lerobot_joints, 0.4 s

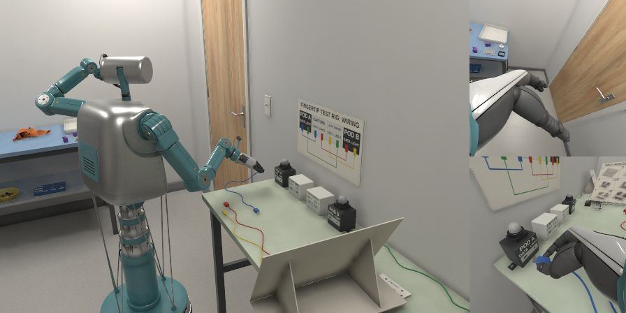R joints 29 10 -25 93 -34 -93 128, 580 -291 87, 70 -7 -71, -12 -99 -2, 6, tips 16 32 124, 15 61 125, 7 46 62. L joints 92 133 -40 131 -71 72 -74, 280 458 484, 72 -46 -52, -33 -88 33, 96, tips 15 12 123, 21 -106 124, 4 -106 125. Torso joints 335. Base. Camera -715 -1604 849, 61 71 -35, 75 -66 -4
{"right_j1.pos": 29.1, "right_j2.pos": 10.4, "right_j3.pos": -24.5, "right_j4.pos": 93.0, "right_j5.pos": -33.9, "right_j6.pos": -93.4, "right_j7.pos": 127.9, "right_grip.pos": 6, "right_thumb_x.pos": 16.3, "right_thumb_y.pos": 32.4, "right_thumb_z.pos": 124.1, "right_index_x.pos": 15.4, "right_index_y.pos": 61.3, "right_index_z.pos": 125.2, "right_middle_x.pos": 6.6, "right_middle_y.pos": 45.7, "right_middle_z.pos": 62.2, "left_j1.pos": 92.4, "left_j2.pos": 132.8, "left_j3.pos": -40.3, "left_j4.pos": 131.5, "left_j5.pos": -71.3, "left_j6.pos": 72.3, "left_j7.pos": -73.7, "left_grip.pos": 100, "left_thumb_x.pos": 15.1, "left_thumb_y.pos": 11.9, "left_thumb_z.pos": 123.1, "left_index_x.pos": 21.2, "left_index_y.pos": -105.6, "left_index_z.pos": 124.3, "left_middle_x.pos": 4.0, "left_middle_y.pos": -106.2, "left_middle_z.pos": 125.3, "t1.pos": 335.4, "forward.pos": 0.0, "left.pos": 0.0, "turn_left.pos": 0.0}

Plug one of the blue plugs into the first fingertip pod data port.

{"right_j1.pos": 36.9, "right_j2.pos": 4.5, "right_j3.pos": -22.6, "right_j4.pos": 71.4, "right_j5.pos": -38.8, "right_j6.pos": -92.5, "right_j7.pos": 138.4, "right_grip.pos": 0, "right_thumb_x.pos": 17.4, "right_thumb_y.pos": 50.4, "right_thumb_z.pos": 118.1, "right_index_x.pos": 18.5, "right_index_y.pos": 43.2, "right_index_z.pos": 118.1, "right_middle_x.pos": 6.6, "right_middle_y.pos": 45.7, "right_middle_z.pos": 62.3, "left_j1.pos": 92.5, "left_j2.pos": 132.8, "left_j3.pos": -40.3, "left_j4.pos": 131.5, "left_j5.pos": -71.3, "left_j6.pos": 72.3, "left_j7.pos": -73.7, "left_grip.pos": 100, "left_thumb_x.pos": 15.1, "left_thumb_y.pos": 11.9, "left_thumb_z.pos": 123.1, "left_index_x.pos": 21.2, "left_index_y.pos": -105.6, "left_index_z.pos": 124.3, "left_middle_x.pos": 4.0, "left_middle_y.pos": -106.1, "left_middle_z.pos": 125.3, "t1.pos": 335.4, "forward.pos": -0.1, "left.pos": -0.2, "turn_left.pos": 0.0}
